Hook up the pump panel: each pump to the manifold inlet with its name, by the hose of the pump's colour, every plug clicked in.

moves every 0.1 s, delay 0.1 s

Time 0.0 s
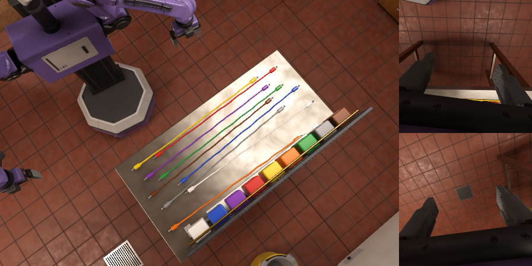C578 R331794262500600500588500548094e321721344 L483790412500600500588500548094e402714412

hold
R500497500 L500497500
R500491500e500491500 L500491500e500491500
R500481500e500482500 L500482500e500482500
R500472500e500474500 L500472500e499474500
R500467500e499471501 L500467501e499471501
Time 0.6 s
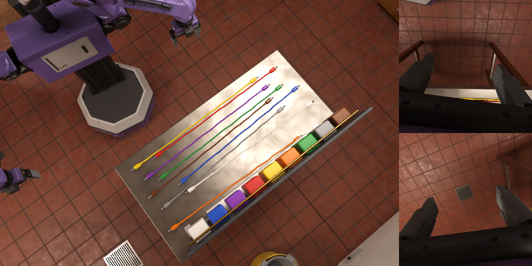C578 R331793262500600500588500548094e321719344 L483789412500600500588500548094e402712412

R500467500e499470501 L500466500e499471501
R500468500e499470501 L500468500e499471501
R500471500e500471500 L500471500e500471500
R500473500e500471500 L500473500e500471500
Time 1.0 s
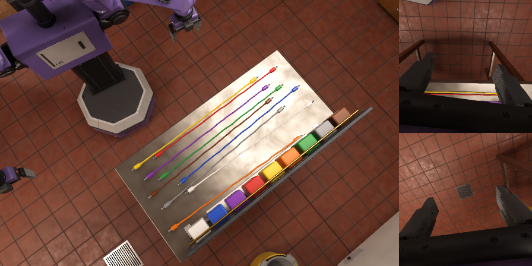C578 R331782262500600500588500548094e321710344 L483778412500600500588500548094e401703413

R500479500e501473499 L500479500e502473498
hold
hold
hold
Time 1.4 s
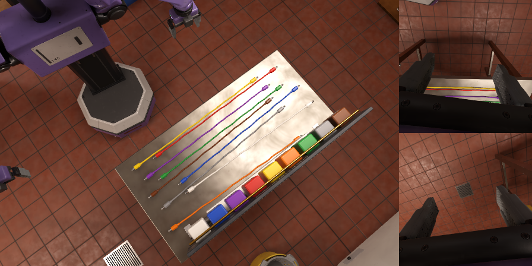C578 R331775262500600500588500548094e321701344 L483771412500600500588500548094e402695412

hold
hold
hold
L500502499
L501510492499499501500
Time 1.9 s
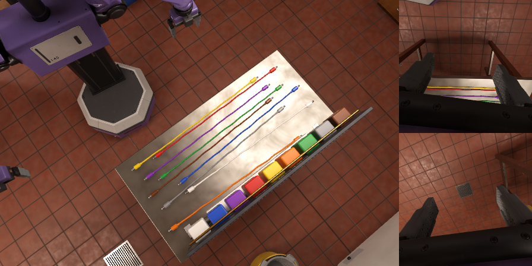C578 R331774262500600500588500548094e321701344 L483770412500600500588500548094e402694412

L501524481497498503500e516498501
L500542466495497506500e528497501
L495560451493495509500e540498503
L486575437490493512500e551501502
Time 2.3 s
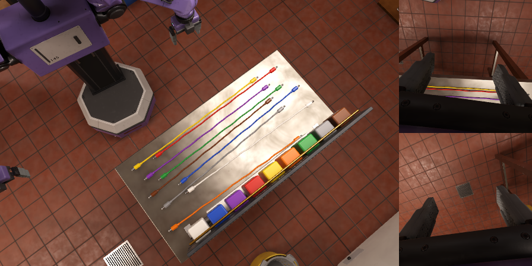C578 R331774262500600500588500548094e321701344 L483778405496600497587505550094e405694412

L472585425488490515500e561505503
L455588416486486517500e568509505
L438583410484482520500e572515508
L424571408483478522500e574521511
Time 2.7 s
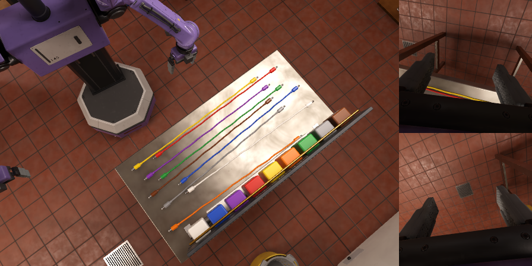C578 R331774262500600500588500548094e321701344 L477801386484598487581521555094e423695412

L416553409483475524500e574527514
L414532413484472525500e571532517
L418511420486471526500e565535520
L428493429487471525500e558536522
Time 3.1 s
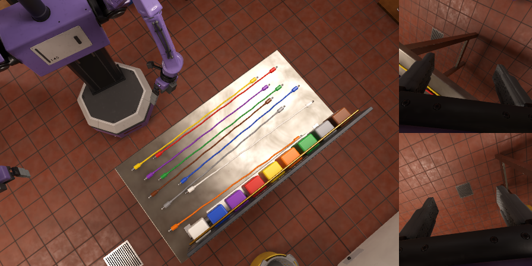C578 R331774262500600500588500548094e321701344 L450822355466586462553551568094e445702415

L441481440489473524500e550536523
L455474452491475521500e541533522
L468474463494480518500e533529520
L480478474496485513500e524522516
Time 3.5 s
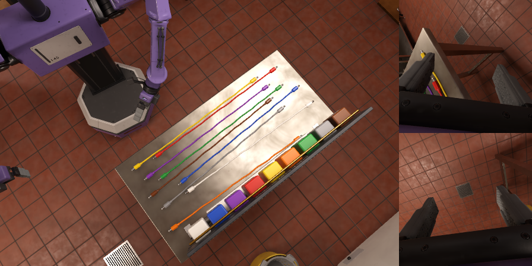C578 R331774262500600500588500548094e321701344 L432817336460572443518567572094e460712421

L488485484497490508500e515515511
Le508508506
L498496497499498502500
L499498499
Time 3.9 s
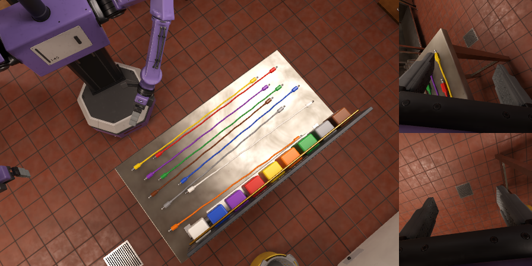C578 R331774262500600500588500548094e321701344 L428813331460567437505570571094e466718424

hold
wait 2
L499500500500500501500
L495499499500499502500
L489497496500498504500
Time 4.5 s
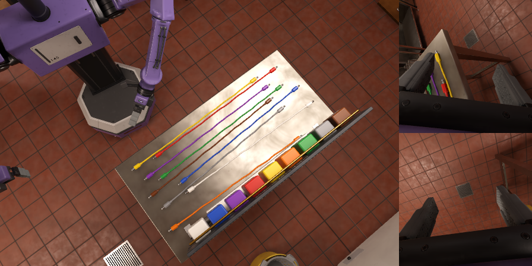C578 R331774262500600500588500548094e321701344 L428812331460566437504570571094e466718424

L482494493499498507500
L476491490499497510500
L471487488499495514500
L468481486500493517500
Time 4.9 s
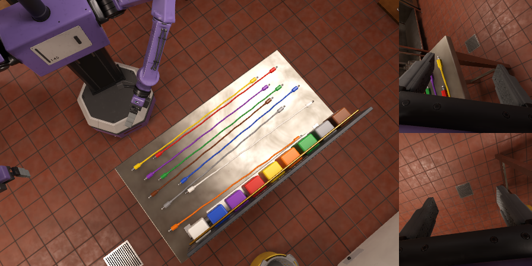C578 R331774262500600500588500548094e321701344 L422811329457562435497571570094e468721424

L467475485500491520500
L469468484500490522500
L474462484500488524500
L483456484500486526500
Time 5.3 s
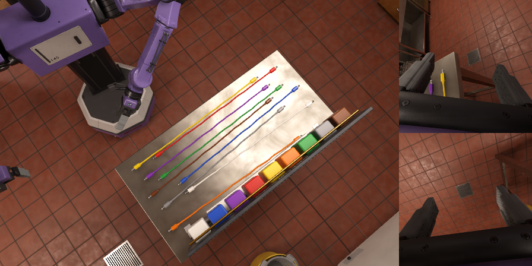C578 R331774262500600500588500548094e321701344 L413804325451554432479569570094e474729424

L493452485500483527500
L506448487501481528500
L521447490501479528500e514545530
L535447494502477528500e510542535
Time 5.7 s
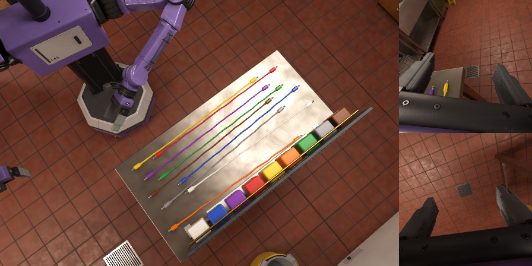C578 R331774262500600500588500548094e321701344 L409790320450541424450558564094e480743429

L548450499503475527500e507542540
L559454505504474525500e502535542
L567458511504473523500e499528547
L572463517505473521500e495521547
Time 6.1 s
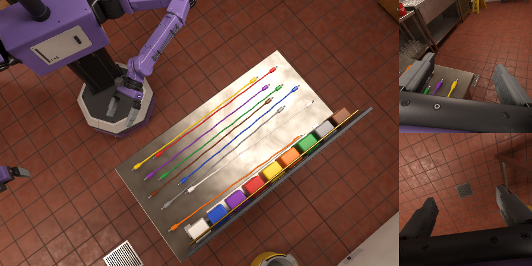C578 R331774262500600500588500548094e321701344 L421775319461530413421537549094e482755440

Re500502501 L573468523505473519500e491515548
L571472529505473517500e490508547
L568476533506474514500
L562479536506475512500
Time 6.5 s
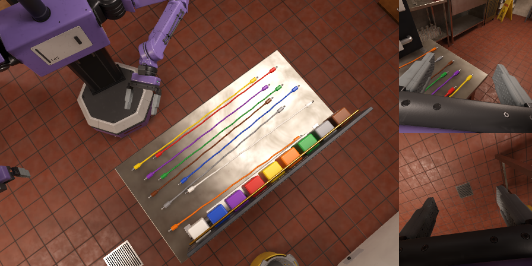C578 R331774262500600500588500548094e321701344 L444764325481529406404516525094e480761455

L555482536506477509500e484495538
Re501497499 L547484536506478507500e483487535
L539485533506481505500e483483530
L531487531506483504500e484481526
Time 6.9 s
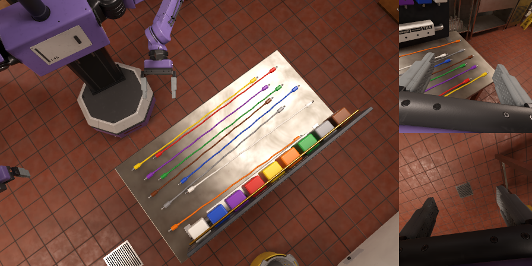C578 R331774262500600500588500548094e321700344 L463758337503534406400502498094e475760468

L525487528506485503500e485480521
L518489523505488501500e488484515
L513491518504490501500e490486512
L509494513503493500500e492489509
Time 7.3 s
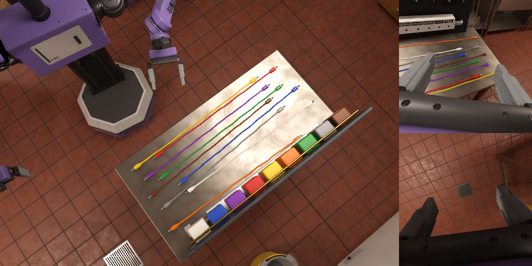C578 R331774262500600500588500548094e321701344 L470755345515540409401500483094e471754475

L506496508502495500500
hold
hold
hold
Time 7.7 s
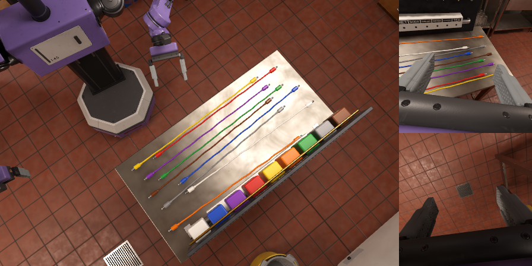C578 R331774262500600500588500548094e321701344 L473753348521542412403500477094e469752478

hold
R500501500
R505508500501501497500
R514521501502504491500e490502491
R527537502504508483500e481504484
R542551504506513475500e471507476
